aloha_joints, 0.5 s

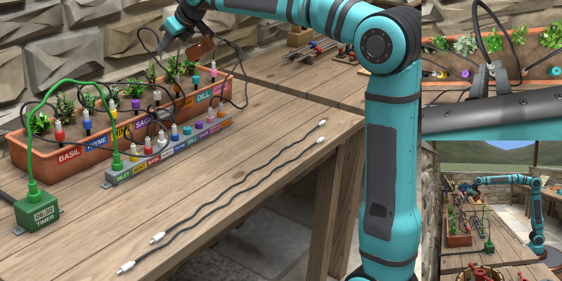R joints 4 3 91 14 48 157, 825 -10 1062, 62 14 -77, 22 -97 0, 12. Camera -297 969 1527, 61 -65 -46, -72 -69 1
[0.065, 0.058, 1.591, 0.245, 0.836, 2.749, 0.11]

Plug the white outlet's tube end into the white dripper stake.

[0.043, 0.057, 1.774, 0.272, 0.559, 2.758, 0.00]
